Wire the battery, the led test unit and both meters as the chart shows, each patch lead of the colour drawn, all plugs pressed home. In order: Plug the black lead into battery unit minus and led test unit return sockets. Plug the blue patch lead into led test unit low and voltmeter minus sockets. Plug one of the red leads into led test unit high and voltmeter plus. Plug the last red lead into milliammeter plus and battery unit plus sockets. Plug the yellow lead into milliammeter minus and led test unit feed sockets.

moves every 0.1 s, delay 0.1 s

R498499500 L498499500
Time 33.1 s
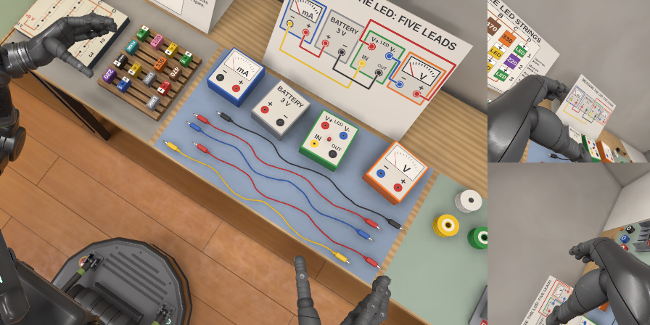C574 R531654254522508597597503477096t515488623i521606624m504606625r487607622l472604602e506716170 L422695365595509471471503404096t515512623i521394624m504394625r487393622l472396602e339763338

L499500500
hold
R499499500e502503504 Le498499495
Re503504506 Le496497492
Re503505508 Le495496489
R498500500e503506509 L498501500e495496488
Re502507510 Le495495487
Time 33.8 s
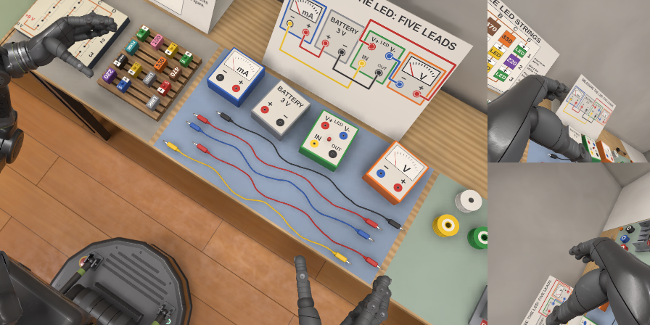C574 R531654253522508597597503477096t515488623i521606624m504606625r487607622l472604602e507717173 L422695365595509471471503404096t515512623i521394624m504394625r487393622l472396602e337762334

Re501507511 Le494493485
Re500507511 L499500500e493491484
Re498507511 Le492490482
R498500500e496507511 Le492489482
Re494507510 Le492488481
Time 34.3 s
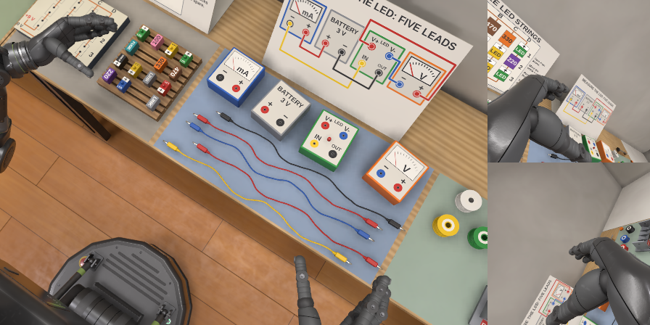C574 R531654254522508597597503477096t515488623i521606624m504606625r487607622l472604602e507720178 L422695365595509471471503404096t515512623i521394624m504394625r487393622l472396602e334757327

Re492506509 Le492487481
Re490505507 Le492486481
Re488504506 Le493486482
Re487504504 Le493485483
Re486503503 Le493485483
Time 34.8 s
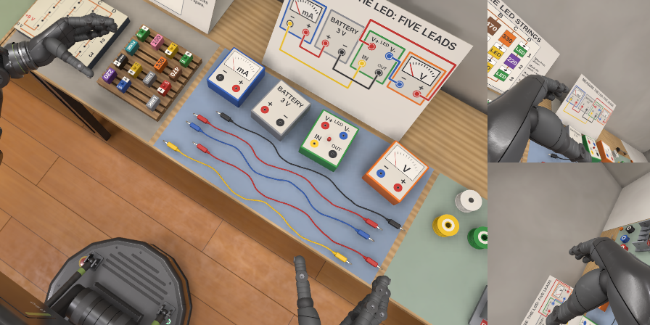C574 R531655254522508597597503477096t515488623i521606624m504606625r487607622l472604602e502723182 L422696365595509471471503404096t515512623i521394624m504394625r487393622l472396602e331750318

Re485502502 Le493484484
R498499500e484501502 Le494484485
R498498500e483501501 L499499500e494483485
Re482500500 Le495483485
Re481499499 Le495482486
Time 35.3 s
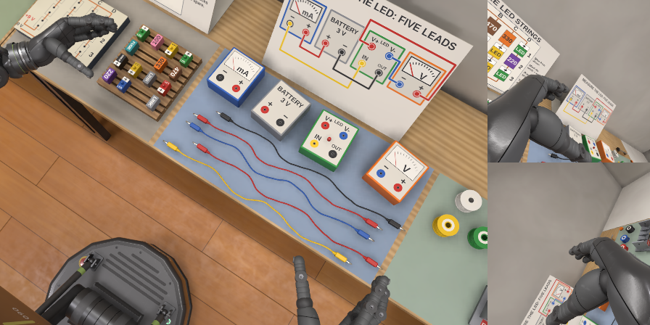C574 R531654253523508597597503477096t515488623i521606624m504606625r487607622l472604602e494723182 L422696365595509471471503404096t515512623i521394624m504394625r487393622l472396602e328742310

R499499500e481499499 Le495482487
Re481498499 L499499500e495483488
Re483498499 Le497485490
Re486498498 Le497488492
Re489498498 Le498490494
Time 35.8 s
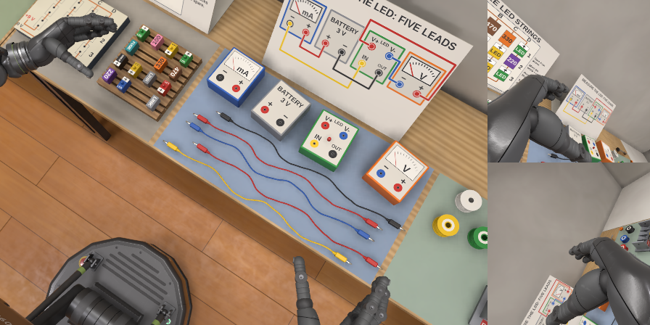C574 R531654253522508597597503477096t515488623i521606624m504606625r487607622l472604602e485722182 L422695365595509471471503404096t515512623i521394624m504394625r487393622l472396602e326734305

R499498500e491497499 Le498491495
Re493497499
L499498500
R499498501
hold
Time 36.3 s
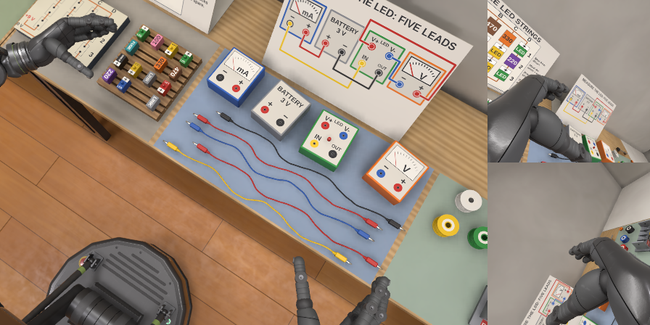C574 R531654253523508597597503477096t515488623i521606624m504606625r487607622l472604602e482722181 L422695365595509471471503404096t515512623i521394624m504394625r487393622l472396602e325732303

hold
hold
hold
Rm500497500
R499499500i498500500m500480498r500487501l500497502
Ri496500500m501453483r500460494l502476507
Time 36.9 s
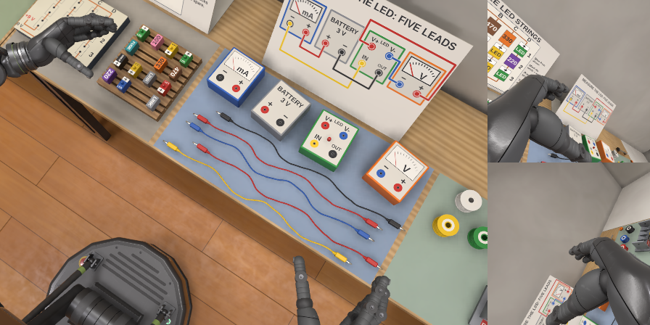C574 R531654253523508597597503477096t515488623i521606624m504599625r487603622l472604603e483721181 L422695365595509471471503404096t515512623i521394624m504394625r487393622l472396602e325732303

Ri495500500m502445459r502440468l506444494
Rm502463455r503451451l507441464
Ri498500500m501487469r502478455l504465454
Rr501496477l501493469
Rl500501487
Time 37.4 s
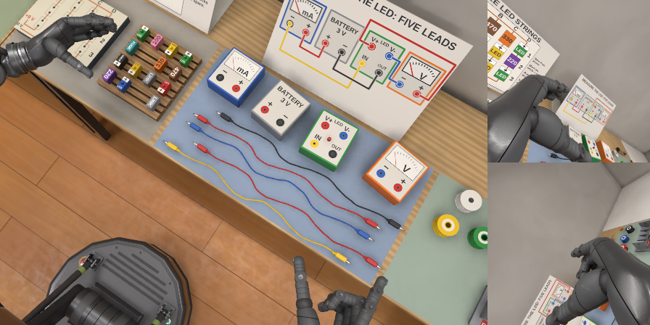C574 R531654253523508597597503477072t515488623i515605624m506544575r490540569l478538565e482722181 L422695365595509471471503404096t515512623i521394624m504394625r487393622l472396602e325732303

Rr500500498
Lm500503500
Rr500501499 Li498500500m500520498r500513502l500503502
Li496500500m500547483r501546492l502524507
Li495500500m502554459r502560468l506556494
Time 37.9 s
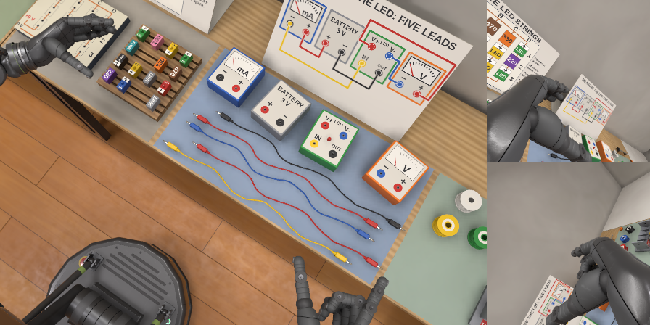C574 R531654253523508597597503477072t515488623i515606624m506544575r490540566l479539560e482721181 L422695365595509471471503404090t515512623i519395624m504420621r488414622l472404606e325732303

Lm503537455r502547450l507559464
Li498500500m502513469r502519457l504535454
Ll501507469
Ll500499487
Rt500501500i500499500 Lt500499500i500501500r500500497
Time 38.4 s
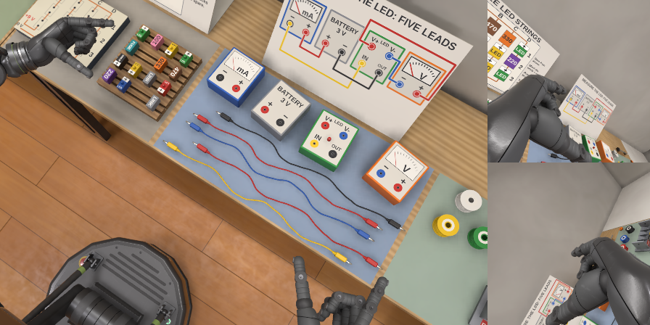C574 R531654253523508597597503477072t515488623i515605624m506544575r490540566l479539560e482721181 L422695365595509471471503404072t515512623i515395624m506456574r490460568l478461561e325732303

R499501504499500499500t500506502i500494502 L498500501501500501500t500494502i500507502
R498503509497499498500t500511501i500489501 L497501502502499503500t500489501i500512501
R497509519493498495500t500515501i500485501 L496503505505498506500t500485501i500515501
R496514528490497493500i500489500 L494505506507498510500i500511500
R495519536487496491500t500510500i500490500 L492506508509498513500t500490500i500511500
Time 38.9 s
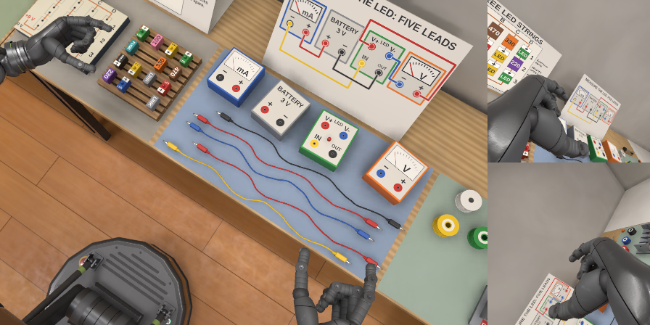C574 R530658260521514597598496479048t515503625i515589626m506544575r490540566l479539560e483721181 L421697367595518474473506404048t515497625i515411626m506456574r490460566l478461560e323730305

R493520540485495490500t500511500i500488500 L491505508510497514500t500489500i500511500
R491522542484495489500t500512500i500489500 L491505507511497515500t500489500i500511500
R490522541485495488500t500510500i500489500 L491503506511497514500t500490500i500512500
R489524540485495488500t500509500i500488500 L491502506511497514500t500491500i500512500
R488523538485495489500t500509500i500489500e506493509 L491503506511498514500t500491500i500506500
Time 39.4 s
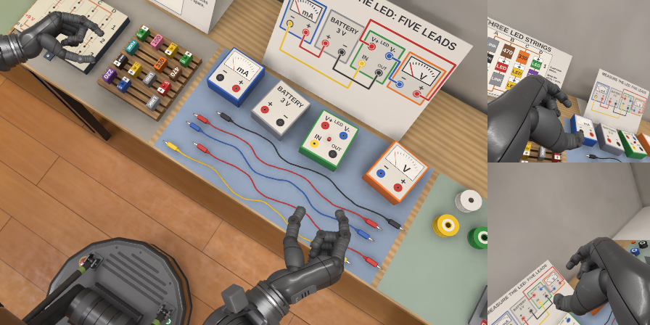C574 R526670279518535592596473491024t515519625i516572626m506544574r490540566l479539560e486719184 L417700370588544484474517405023t515481625i515430626m506456574r490460566l478461560e319726310

R486524537485495489500t500510500i500494500 L491503506511498514500t500490500i500506500
R485524536485495488500t500505498i500493498r500500499l500500499 L491502505511497514500t500495498i500508498r500499499l500500499
R485526535485494488500t500500499i500498500 L491503505510497513500t500499500i500502500r500499500
R485525534485494488500t500501500i500499500 L490503505511497514500t500499500i500501500
R484525532485495488500t501516497i502486496m500500498r500500499l501501499 L490505505511497514500t501484496i502514496m500500498r500500499l501499499
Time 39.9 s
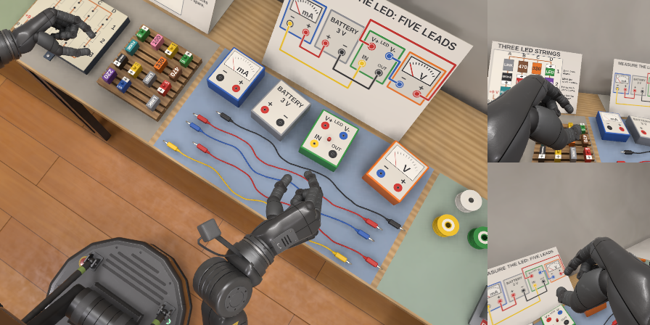C574 R520683297519554582589455509013t515526624i516564625m506544574r490540566l478539559e488717191 L412703374576565497473527408013t515474624i516436625m506456574r490460566l478461559e315721313

R483526532485495488500t503531489i505471487m500500497r500500497l501501497 L490506505511497514500t500498500i499500500m500501500r500501500l501500500
R483526530485495488500t500499501i499504501m500500501r500500501l500500501e502499519 L489508506511497514500t500501501i499495501m500500501
R483527529485495488500t499489503m500500502e501499518 L489509507511497515500t499506502m500500501
R483527527486495488500l500500502 L488511507511496515500
R483527525486495488500 L487512508511496515500r500499500
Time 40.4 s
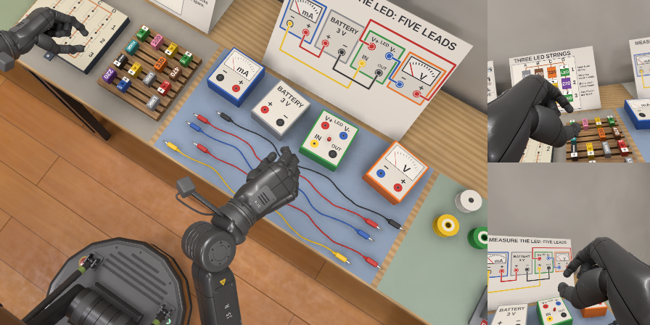C574 R512698311526568568576442529007t515531624i516562625m506544575r490540566l478539560e488717201 L406708378557581515470537412009t515471624i515436625m506456575r490460566l479461559e312718315

R483527524486495488500 L486514508510496515500
R484527523486495488500 L486515508510496515500
R483528522486495488500 L485516508510495516500
R484528520486495487500 L484517509510495516500
R484528519486495487500e497500517 L484517509510495516500
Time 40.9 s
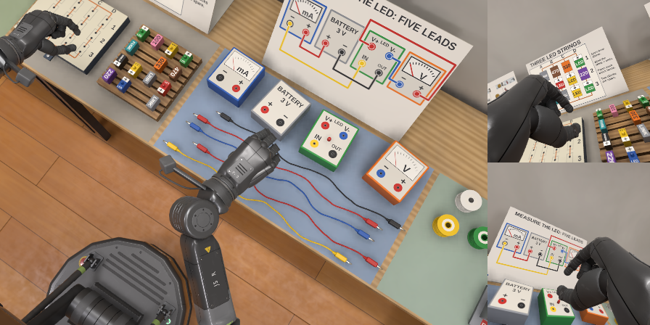C574 R504712322536577553560437550009t515529624i516563625m506544575r490540566l479539560e485719211 L398716383532589533466543417010t515471624i515436625m506456575r490460566l479461559e310718314

R484528518487495488500 L483518509510496516500
R485528518487495488500 L482519508510496516500
R484528517487495488500 L481519508511496517500
R484528517486495487500 L481519508511495517500
R483529516486495487500 L481519507510495517500
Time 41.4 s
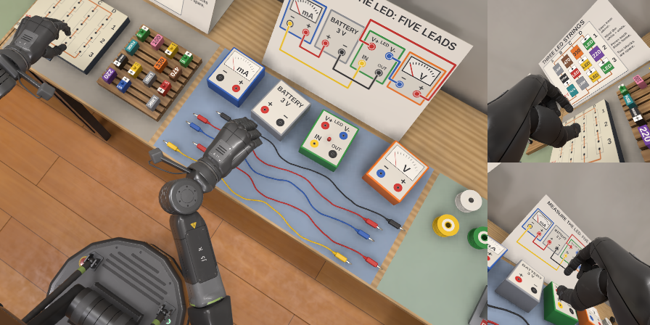C574 R497727331549578539542440568009t515529624i516563625m506544575r490540566l479539560e482719219 L388726388504587549459547422010t515471624i515436625m506456575r490460566l479461559e307719313

R483529516486495487500 L481519506510496516500
R483530516486495487500e491499520 L481519505510497517500
R483528515486495487500 L482518504509497516500
R485524514488495488500 L483516503509497515500
R487519511490496491500 L487512502507498512500
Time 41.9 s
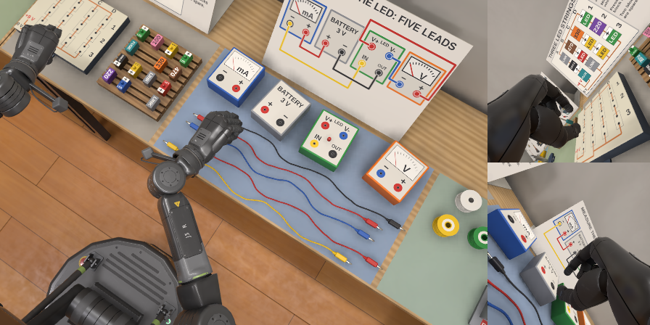C574 R489741338563573526523450584009t515529624i516563625m506544575r490540566l479539560e477719229 L378735392479576562451546426010t515471624i515436625m506456575r490460566l479461559e305720310

R491513507493497494500 L491508500505498509500
R495506503496498496500 L495503500503499505500
hold
hold
hold
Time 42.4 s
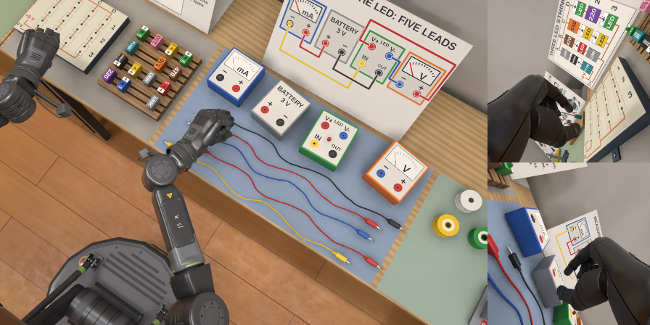C574 R487744341567570523517455588009t515529624i516563625m506544575r490540566l479539560e475720232 L375738392472571565448545428010t515471624i515436625m506456575r490460566l479461559e305720309

hold
hold
L500497498
R501498497
L500497498
R500499498
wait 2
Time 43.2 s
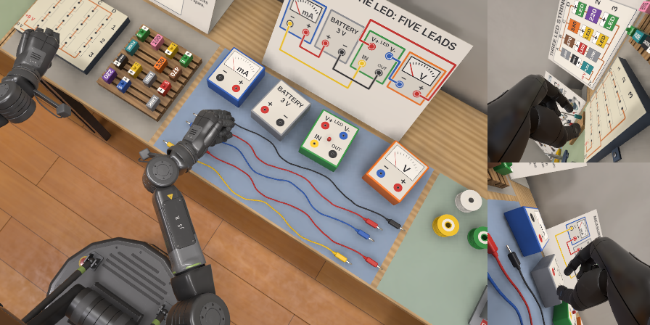C574 R487744340567570523517455588009t515529624i516563625m506544575r490540566l479539560e475720232 L375737392472571565448545428010t515471624i515436625m506456575r490460566l479461559e305720309

B500499500
B502493498
B504484496
B507473494
B509463491
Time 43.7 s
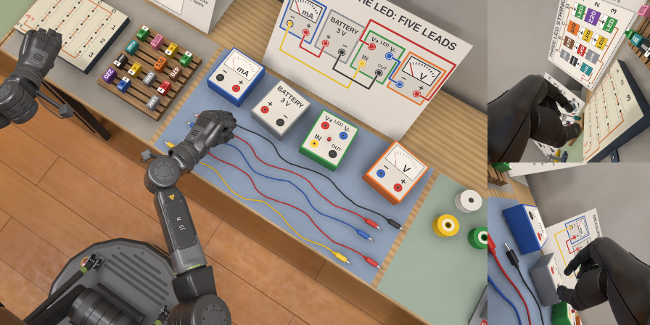C574 R491744338568570522518455588009t515529624i516563625m506544575r490540566l479539560e481720229 L380737391472571565448545428010t515471624i515436625m506456575r490460566l479461559e312720308

B511454489
B512447487
B513442486
B515437485
B516435485
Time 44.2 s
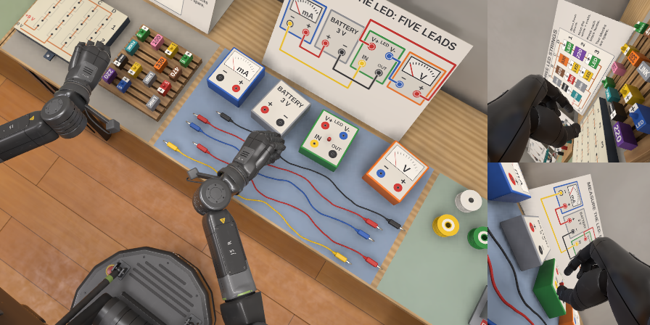C574 R523744323568570519522455587009t515529624i516563625m506544575r490540566l479539560e509720214 L415737381475571566444545431010t515471624i515436625m506456575r490460566l479461559e344720301

B515434484
L500499499 B515434484
B515435484
B514439486
B513446487
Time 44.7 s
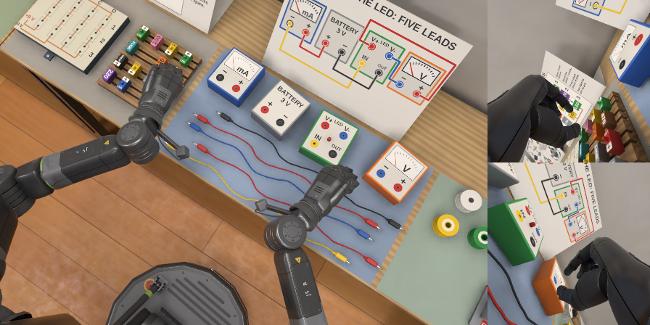C574 R563744302569570515527455585009t515529624i516563625m506544575r490540566l479539560e542720194 L458737366479571568440545434010t515471624i515436625m506456575r490460566l479461559e382720291

B511453489
B509461490
B507469492
B506479495
B503489498
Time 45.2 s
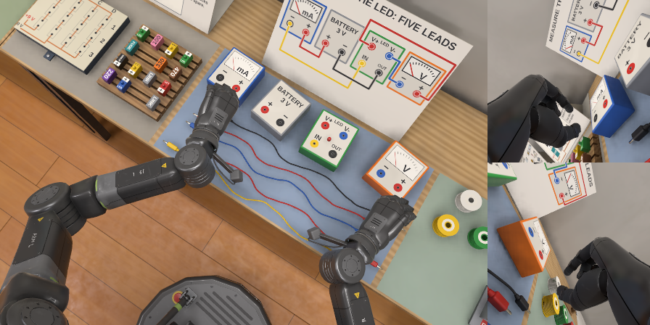C574 R587744287570571513530455584009t515529624i516563625m506544575r490540566l479539560e560720182 L485737355481571568438545436010t515471624i515436625m506456575r490460566l479461559e403720284

hold
hold
hold
hold
hold
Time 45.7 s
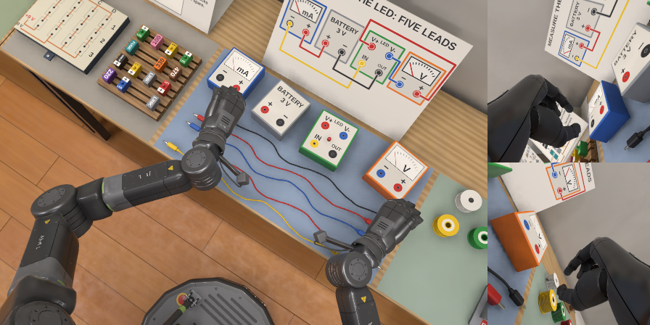C574 R588744287570570513530455584009t515529624i516563625m506544575r490540566l479539560e560720181 L485737355482571568438545436010t515471624i515436625m506456575r490460566l479461559e403720284

R501501498498500500500t500499500i500502500 L502502498500500502500
R499504499495500500500 L500506498499499505500
R498508500491500499500 L500513499497499510500
R498512500486499499500 L501519499494498513500
R498515500483499500500 L501525499492498516500
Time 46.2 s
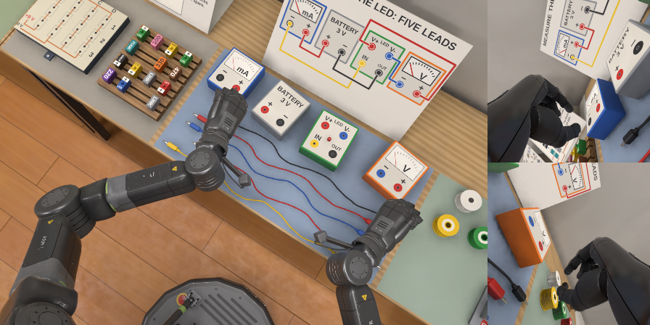C574 R588747286570571507530462588011t515528624i516565625m506544575r490540566l479539560e560719184 L486741354475571566435538435010t515471624i515436625m506456575r490460566l479461559e407721284

R499517500481499501500 L502528498491498517500
R499519500481499502500 L502528498490498517500
R499520500482499503500 L502527498490498515500
R499522499485500503500 L500528498491498512500
R500523499489500502500 L500528498493499509500
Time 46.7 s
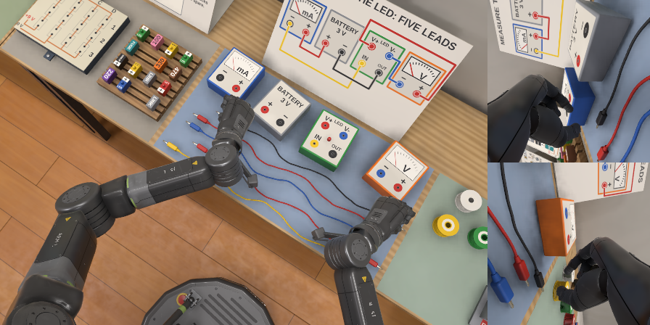C574 R587757286569571486528492596011t515528624i516565625m506544575r490540566l479539560e557716192 L486755354454571553431509428010t515471624i515436625m506456575r490460566l479461559e417722285

R499521499494500502500 L500524499496499505500
R500518499 L501519499498500502500
R499512499 L500512499
R500507498500500500500 L500507498
hold
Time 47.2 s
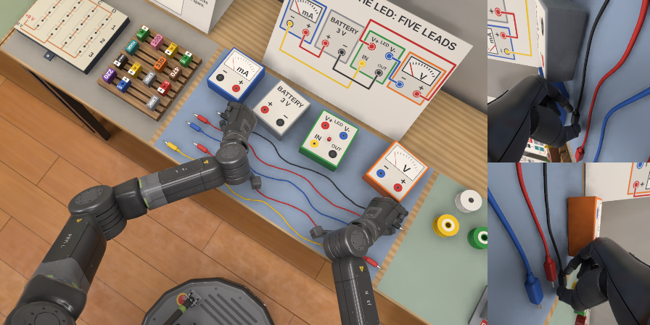C574 R587765286567571480529500596011t515528624i516565625m506544575r490540566l479539560e554717195 L485765353448570549431500427010t515471624i515436625m506456575r490460566l479461559e420723284

Ri499501500 L500500499
Lt501501500i500499500
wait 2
R501499499t501504500i501496500 L500498500t501495500i501504500
R501498500 L501497501
Ri501495500 Li500504500
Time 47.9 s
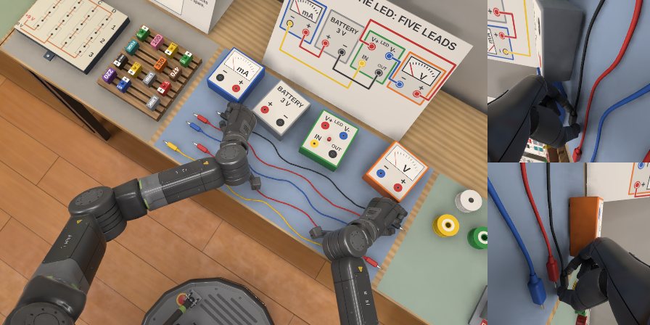C574 R587765286568571480529500596009t515530624i515564625m506544575r490540566l479539560e554717195 L485766354449571549431500428007t515469624i516437625m506456574r490460566l479461559e421723284

R501498499t500503500i500495500 L500497500t500496500i500505500
R500495498t500503500i500495500 L500494499t500496500i500504500
R500491498i501495500 L500491498t499500500
R500486499502499499500t500499500i500498499 L500486498502500498500t501488496i502511496m500500498r500500499l500500499e496496504
R500482499504499499500t501512496i502487495m500500498r500500498l500500499e509496495 L500482498503500496500t503476490i504523490m500500497r500500497l500500498
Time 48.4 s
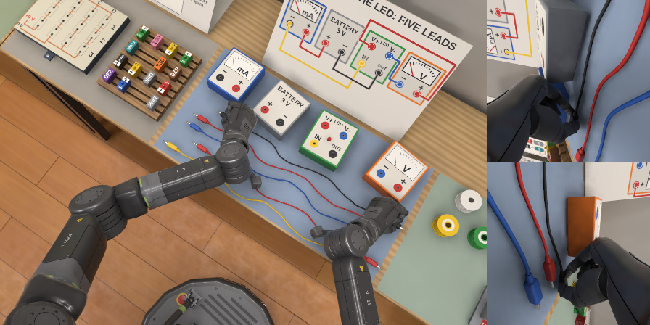C574 R587764286567571480528500596003t515533624i516558626m506544575r490540566l479539560e555716194 L486764354449571549431500428002t515466625i516442626m506456574r490460566l479461559e420723284

R499481498507499498500t503524490i504477489m500500497r500500497l501500497 L499481498506500492500t505467484i506530484m500500497l501500497
R498481499510498498500t504533485i506471485m500500497r500500497 L499482497509501489500m500500497r500500497
R498483498512497498500m500500497r500500497l501500497 L498483497511501486500i504531483m500500497r500500497l501499497
R498483498513497498500m500500497r500500497 L498484497511501484500m500500497r500500497
R498485498514497499500t506530486m500500497r500500497l500500498 L498485498510501482500t508470485m500500497r500500497l500500498
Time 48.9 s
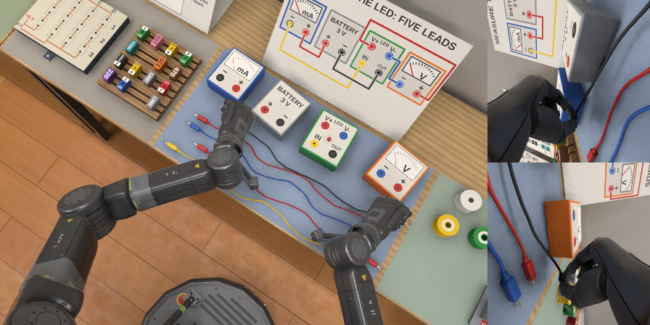C574 R587755287570571493525485596000t513536623i516556625m506544571r490540562l479539556e559717188 L486755354461571559432521430000t512463623i516443625m506456569r490460562l479461555e412723283

R498486499514497500500m500500497r500500497l500500498 L499486498509502481500m500500497r500500497l500500498
R499485499514497501500 L499485498507502481500
R499485499514497502500t507530486m500500497r500501497l500501498 L499485497506501481500t508469485i506530484m500500497r500499498l500499498
R497486500515497502500 L498485498504501480500
R496487501515497503500m500500497l500501498 L499486498503501480500e485501493
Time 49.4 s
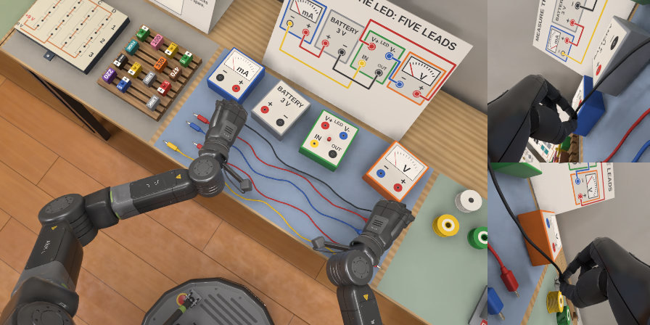C574 R586748287569571513521463591000t513536623i516556625m506544566r490541558l479540553e561720180 L486749353486571568442550436000t513463623i516443625m507456565r490459558l479460552e403725278

R493490504516496505500t508530486m500500497r499501499 L501488498501501480500t509469485m500499498r499499499l500499499
R492492508517496507500 L504490497500501480500
R489495511518495509500 L507492497498501480500
R488496512518495511500t507531485m500501499r500501499l500501499e492508496 L508494496497501481500r500499499
R488497512517496512500e492508498 L509494497496501481500
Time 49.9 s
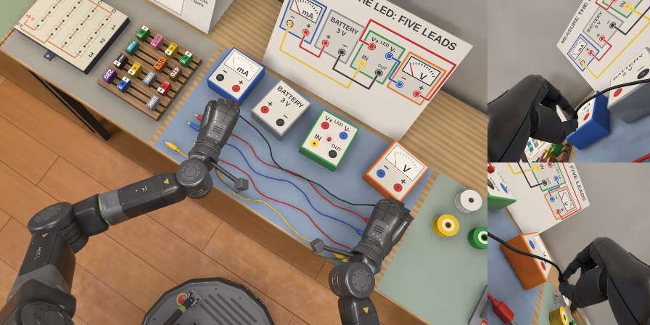C574 R581744293557571540521440577000t514535623i516556625m506545563r490542557l478541551e558723176 L489744352514572568464568436000t515463624i516443625m507455563r490458557l478459551e400727274

R488496512516496513500e491508500 L509495497495501481500
R488497513514496515500 L510495497493501482500
R488496513514495516500 L510494497492501483500
R489496513512495517500 L510494497490501484500
R490496513510495518500 L510494497489502484500e502500500
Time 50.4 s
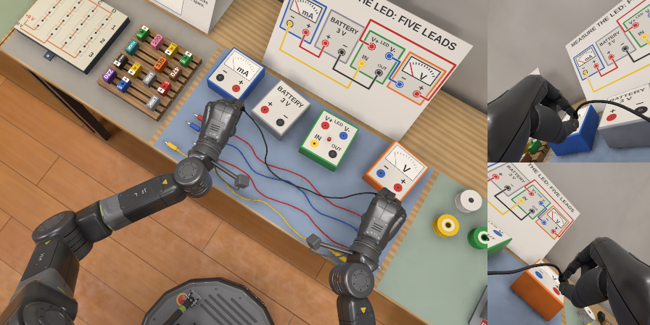C574 R575743300538571559532430564000t514536623i516556625m506545562r490542556l478542551e554727176 L494742351535572560482568429000t515463624i516443625m507455563r490458556l478459551e402730271

R489495514509496519500 L510494497488502484500e502498502
R489496514507496519500 L509494498487501486500e502498504
R489496514506496520500 L510495498486501487500e504498505
R490495514504495520500 L510494498485501488500e504496507
R489496514502495521500 L510493498484501489500e504494510
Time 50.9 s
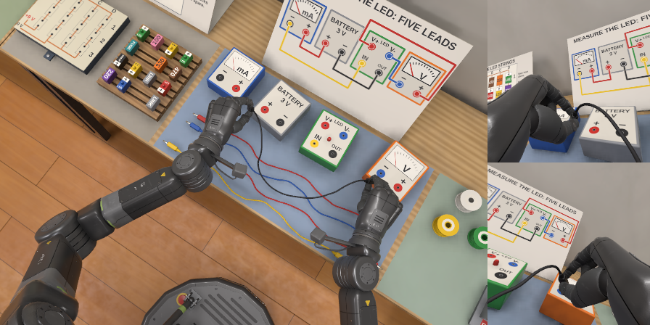C574 R568742307509571570550436558000t514536623i516556625m506545562r490542556l478542551e553726181 L500740350554572544496554416000t515463624i516443625m507455563r490458556l478459551e403729273

R489496515500495521500 L510494497483501490500e504493512
R489496515498496521500 L511494497483501492500
R490495515496496520500 L511494498483501493500
R489496515494495520500 L511494499482501494500
R489496515492495519500 L510495498481501496500
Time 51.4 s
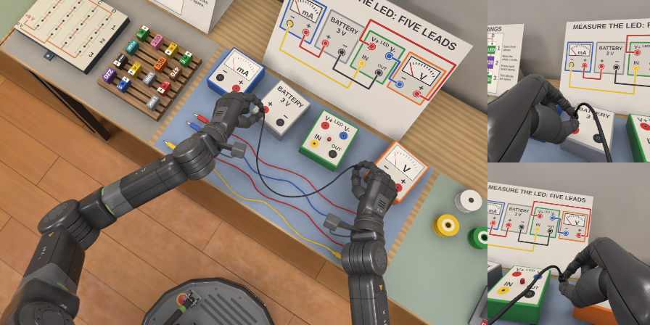C574 R562741315479571568564458564000t514536623i516556625m506545562r490542556l478542551e559716189 L506738349566572522501528404000t515463624i516443625m507455563r490458556l478459551e406725279

R489496515491495519500t508531485i506472485r500501500 L509496498483501497500
R488495515490495518500 L508500498485501498500
R489495514489496516500 L506507498489501499500
R491494513489496514500 L503512498493501500500
R494495509491497510500 L501513498
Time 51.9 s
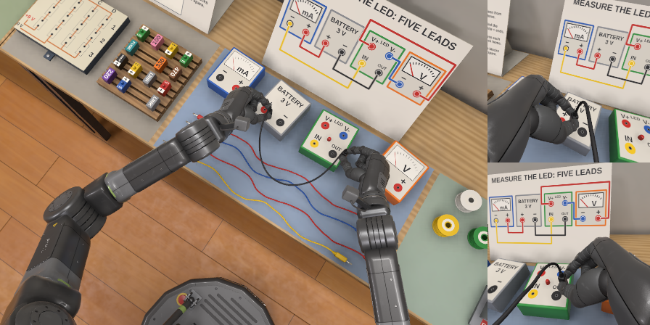C574 R555739323454571553567489573000t517536624i516556625m506545562r490543556l478542551e564699202 L510739348569572503500504400000t515463624i516443625m507455563r490458556l478459551e409723283

R495494506494498507500e497483515 L500510499
L500505498
hold
R500499498499500500500
hold
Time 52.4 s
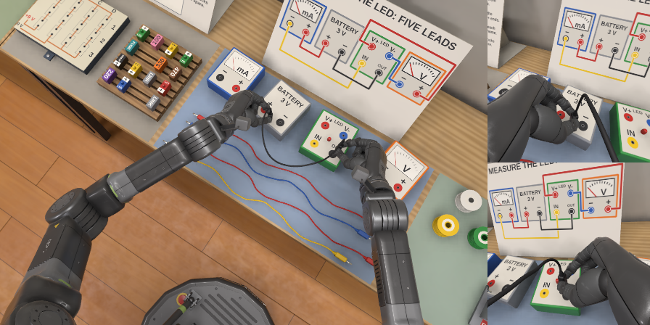C574 R553738325446570547566500576000t518536624i516556625m506545562r490543556l478542551e563695205 L510743347569572501500502400000t516463624i516443625m507455563r490458556l478459551e410724282

hold
hold
hold
Rt504531485
R499498498
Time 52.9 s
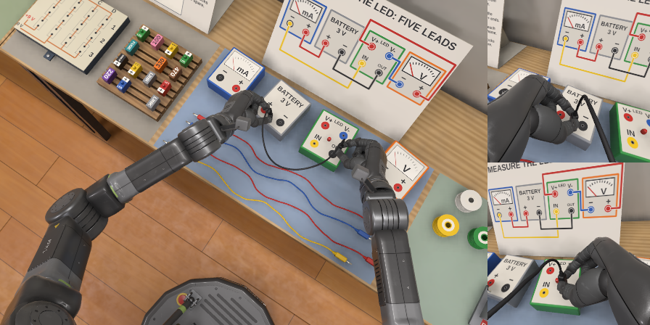C574 R553738325447571546566500576000t518536624i516556625m506545562r490543556l478542551e563695206 L510743348569572502500502400000t516463624i516443625m507455563r490458556l478459551e410724282

hold
hold
R500499499
hold
Lt507469485r500499499
Rt503531485 L502499499
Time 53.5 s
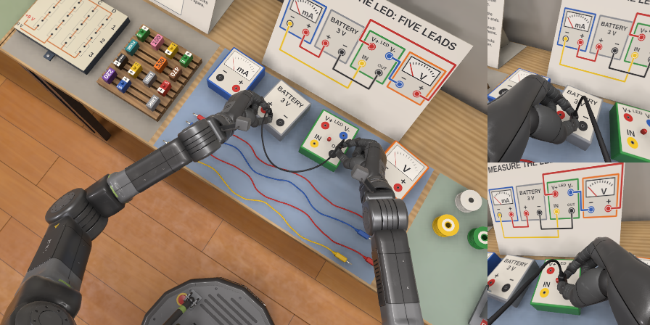C574 R553738325447571546566500576000t517536624i516556625m506545562r490543556l478542551e563695206 L510743348569572502500502400000t516463624i516443625m507455563r490458556l478459551e410724282

L506499498501500500500
L511499497502500501500
L515499496503500501500
L516499496504500501500
L514500497503500501500
